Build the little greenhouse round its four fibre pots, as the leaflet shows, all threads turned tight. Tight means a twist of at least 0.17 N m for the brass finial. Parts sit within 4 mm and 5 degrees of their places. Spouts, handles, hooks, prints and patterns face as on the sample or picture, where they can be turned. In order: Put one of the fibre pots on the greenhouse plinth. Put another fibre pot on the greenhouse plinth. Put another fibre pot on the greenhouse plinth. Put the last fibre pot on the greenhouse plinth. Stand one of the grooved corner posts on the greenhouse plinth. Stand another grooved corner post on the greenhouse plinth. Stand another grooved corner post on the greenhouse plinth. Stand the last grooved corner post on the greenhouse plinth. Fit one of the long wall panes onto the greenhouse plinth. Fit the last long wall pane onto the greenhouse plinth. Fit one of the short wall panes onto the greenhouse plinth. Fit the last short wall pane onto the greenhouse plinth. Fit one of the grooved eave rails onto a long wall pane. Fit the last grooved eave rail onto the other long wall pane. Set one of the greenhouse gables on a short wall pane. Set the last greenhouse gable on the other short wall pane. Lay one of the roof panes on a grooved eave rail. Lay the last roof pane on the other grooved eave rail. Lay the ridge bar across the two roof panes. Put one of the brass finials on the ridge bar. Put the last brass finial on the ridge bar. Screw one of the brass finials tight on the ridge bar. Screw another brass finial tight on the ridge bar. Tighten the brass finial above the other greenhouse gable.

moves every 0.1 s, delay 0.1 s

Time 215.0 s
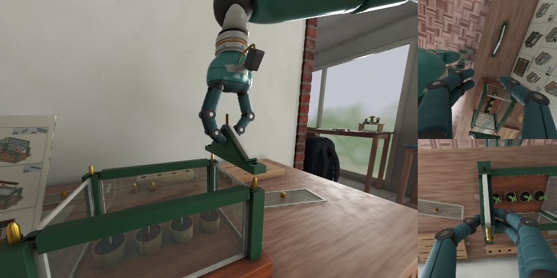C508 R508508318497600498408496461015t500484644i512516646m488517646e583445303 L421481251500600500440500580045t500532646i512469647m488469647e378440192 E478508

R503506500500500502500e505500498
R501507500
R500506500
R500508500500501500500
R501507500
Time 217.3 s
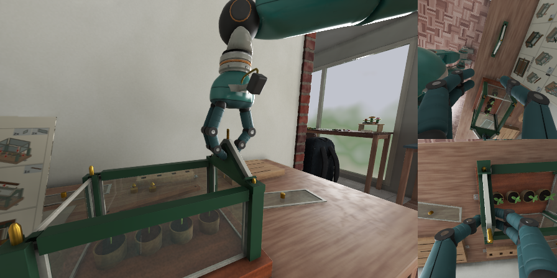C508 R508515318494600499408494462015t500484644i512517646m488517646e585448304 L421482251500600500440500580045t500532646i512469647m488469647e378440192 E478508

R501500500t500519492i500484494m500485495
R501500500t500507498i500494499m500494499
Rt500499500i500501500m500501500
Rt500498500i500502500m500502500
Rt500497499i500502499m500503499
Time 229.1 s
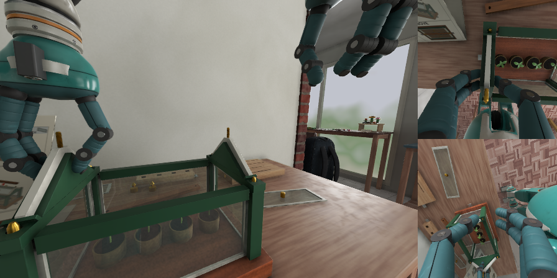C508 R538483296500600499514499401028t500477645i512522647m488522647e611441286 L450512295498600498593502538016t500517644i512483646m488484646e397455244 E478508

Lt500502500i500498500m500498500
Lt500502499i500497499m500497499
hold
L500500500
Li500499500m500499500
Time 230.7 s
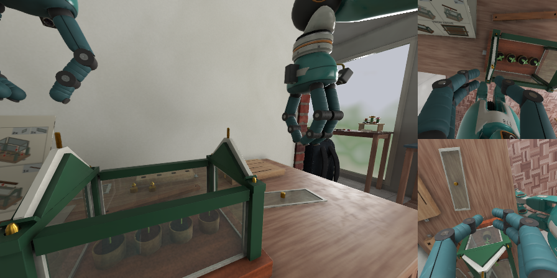C508 R547513323500600498516498401018t500482645i512517646m488517646e613451288 L446485290499600499582502557026t500522645i512479646m488478647e397441237 E478508

R514545541501499499500 L474490462500456499500i500499500
R514546540 L472496459500451500500e475490454
R514545540501499500500 L472497458500449500500e478489450
R513541538501499500500 L472497457500449500500
R511538534 L472499457499449500500
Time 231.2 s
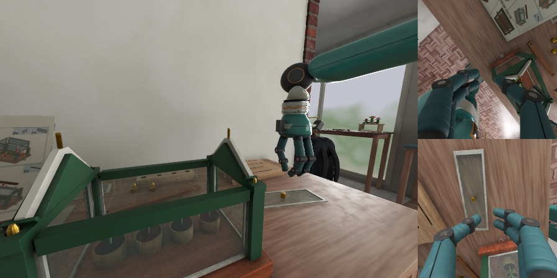C508 R555535343501600498517498401020t500481645i512518646m488518646e610459294 L433482270501600500515500599028t500523646i512478646m488478647e386437217 E478508

R507526525 L474498461500453500500
R505517516 L476498465500457500500
R502508507 L483499474499468500500
L490499484499481501500
L495500493499491501500
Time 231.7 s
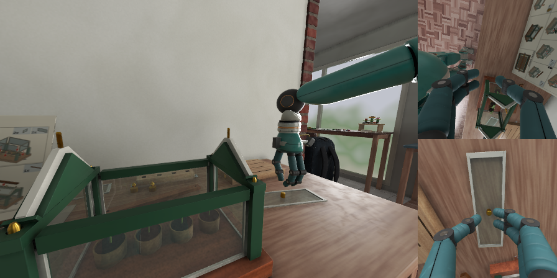C508 R557546352501600499517499402020t500481645i512518646m488518646e605467299 L421481252501600501444500583028t500523646i512478646m488478647e379438192 E478508

R500500501
hold
R500500500500499500500
hold
hold
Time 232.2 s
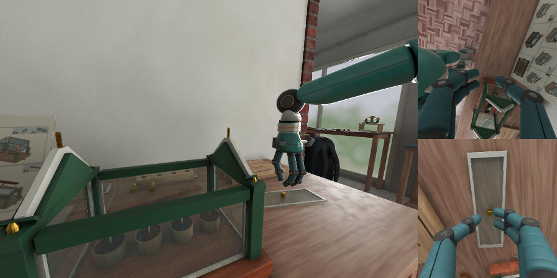C508 R557546352501600499518499402020t500481645i512518646m488518646e605467299 L420481251501600500440500580028t500523646i512478646m488478647e379438190 E478508

R498504499
R496509498500501501500
R496516498
R498521499m500501500
R499520499t500504499i500498500m500499500
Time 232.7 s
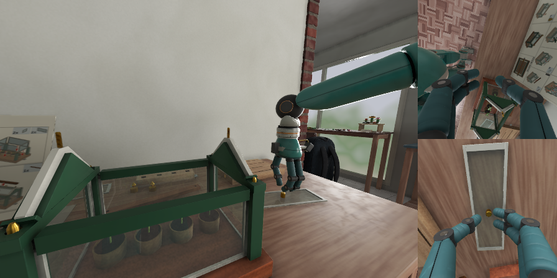C508 R556552351500600499517499401020t500481645i512518646m488518646e604470299 L420481251501600500440500580028t500523646i512478646m488478647e379438190 E478508

R500513500t500502500e497503502
R500506501t500503499
Rt500499500
hold
Rt500503501i500496501m500497501
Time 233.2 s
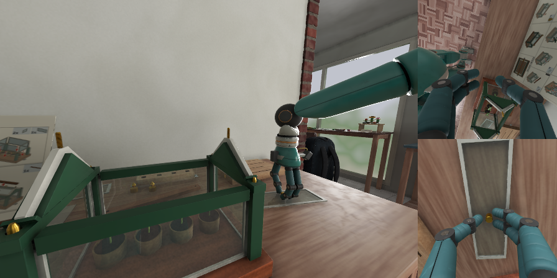C508 R556556351500600499517499401017t500483645i512516646m488517646e603471300 L420481251501600500440500580028t500523646i512478646m488478647e379438190 E478508

Ri500496500
Rt500504500i500495500m500496500
Rt500505500i500494500m500494500
Rt500505500i500495500m500494500
Rt500505500i500495500m500495500
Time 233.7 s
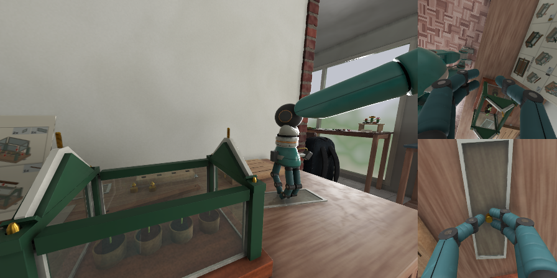C508 R556556351500600499517499401005t500488646i512510647m488511647e603471300 L420481251501600500440500580028t500523646i512478646m488478647e379438190 E478508

Rt500501500m500499500
Rt500504498i500497498m500497498
Rt500506497i500496498m500495498
Rm500495498
Rt500506498i500496499m500494498
hold
Ri500496498
R500499500
R500494499
R499487499
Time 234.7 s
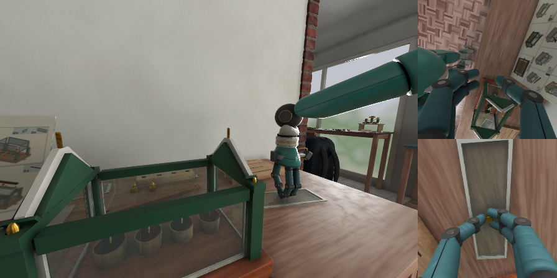C508 R556556351500600499517499402001t500490646i512507646m488510647e603470300 L420481251501600500440500580028t500523646i512478646m488478647e379438190 E478508

R496475497501500501500
R493463495503500501500
R488452492504501501500
R484446489505501501500e505475492
R481445487506501501500
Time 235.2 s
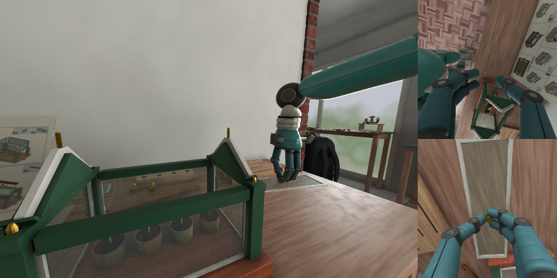C508 R553540349499600503517503401001t500490646i512507646m488510647e606464297 L420481251501600500440500580028t500523646i512478646m488478647e379438190 E478508

R480444486506502501500 L500500500
R480445486506502501500
R479444486506502501500
R477448483507502501500
R473453481509502501500e491480499
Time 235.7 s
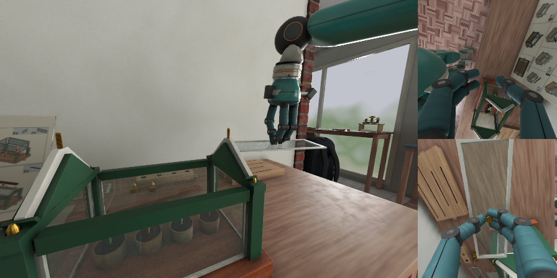C508 R541506341497599517513517402001t500490646i512507646m488510647e607451293 L420481251501600500440500580028t500523646i512478646m488478647e379438190 E478508

R466460477511502502500
R460469473512502502500
R455478470514503501500
R452487468516504501500
R453493469516504502500e459484513
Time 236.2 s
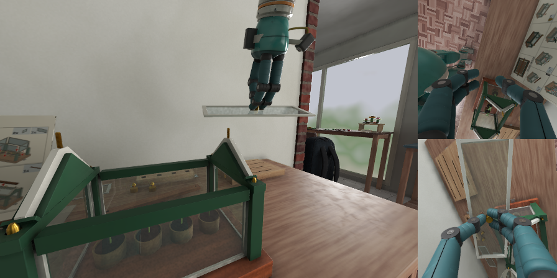C508 R523489329496593537509537408001t500490646i512507646m488510647e599443296 L421481251501600500440500580028t500523646i512478646m488478647e379438190 E478508

R459497472514503502500
R471499480509502501500
R482499488505501500500
R492500495503501500500
hold
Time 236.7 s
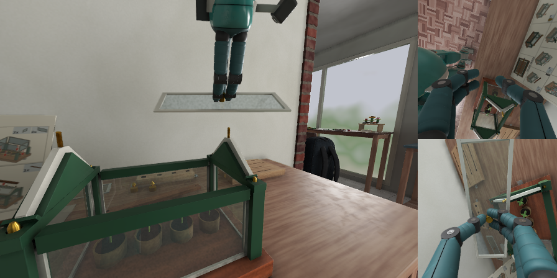C508 R504486317497582557504557418001t500490646i512507646m488510647e578437301 L421481251501600500440500580028t500523646i512478646m488478647e379438190 E478508

R500500500
hold
hold
B496499508
B488496524
B480493541
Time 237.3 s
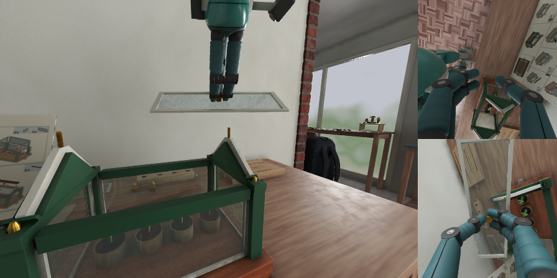C508 R504487317497582557503557418001t500490646i512507646m488510647e578437301 L420481251501600500440501580028t500523646i512478646m488478647e380438187 E478508

B474490554
B470488562
B469487566
B470488564
B473490555
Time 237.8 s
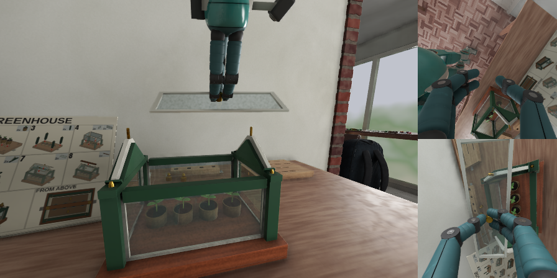C508 R504487317497582558503558418001t500490646i512507646m488510647e578437301 L420481251501600500440500580028t500523646i512478646m488478647e379438190 E478508

B479492544
B487495529
B495498512
hold
hold
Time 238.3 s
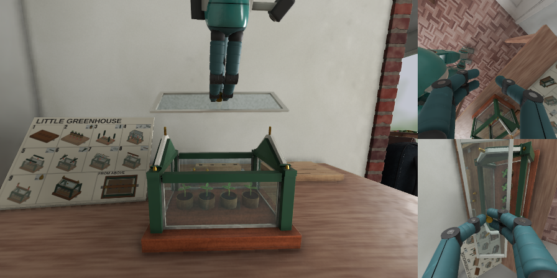C508 R504486317497582558503558418001t500490646i512507646m488510647e578437302 L421481250501600501440500580028t500523646i512478646m488478647e378438190 E478508

hold
hold
hold
hold
hold
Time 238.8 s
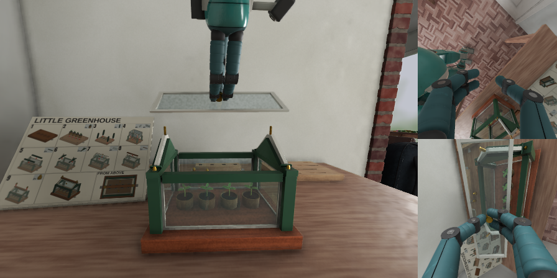C508 R504487317497582558503558418001t500490646i512507646m488510647e578437301 L421481251501600500440500580028t500523646i512478646m488478647e379438190 E478508

R501507500
R502515500
R502526501500500499500
R502533501
R502535500500501499500
